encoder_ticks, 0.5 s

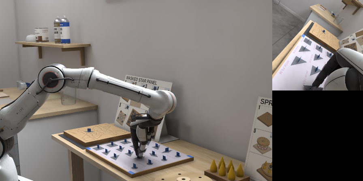R joints 56 38 71 -2 117 -163, 478 -385 40, 4 10 -99, 44 89 11, 0, tips 22 58 176, 23 76 177, 9 62 97, -14 57 87, -30 57 78. Torso joints 411. Base. Camera -714 -1311 563, 78 61 -17, 61 -79 -3
2682,2484,2851,2022,3374,192,0,22,58,176,23,76,177,9,62,97,-14,57,87,-30,57,78,411,0,0,2048

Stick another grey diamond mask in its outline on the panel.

2647,2389,2943,2111,3281,331,0,22,65,173,24,69,175,9,62,90,-14,59,81,-30,59,72,411,0,0,2048
